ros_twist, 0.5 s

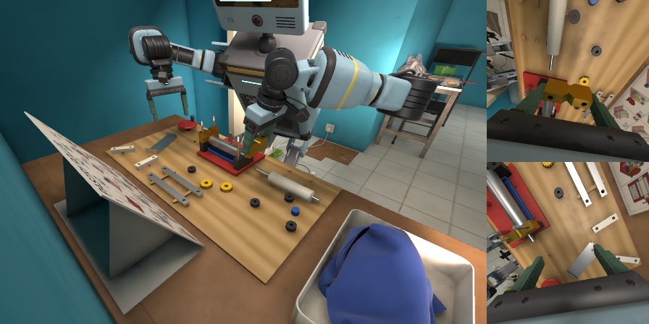R 478 -195 159, 5 13 -99, 89 -46 -2, 95. L 504 154 164, -5 -25 -97, 98 -18 0, 80. Base. Camera 1002 401 470, -72 -42 -55, -51 86 2

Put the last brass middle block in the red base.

right_twist: {linear: {x: 0.133, y: -0.205, z: -0.098}, angular: {x: -0.15, y: 0.09, z: -0.39}}
right_gripper: {position: 0.095}
left_twist: {linear: {x: -0.111, y: -0.130, z: 0.046}, angular: {x: 0.00, y: 0.00, z: 0.00}}
left_gripper: {position: 0.064}
cmd_vel: {linear: {x: 0.000, y: 0.000}, angular: {z: 0.000}}
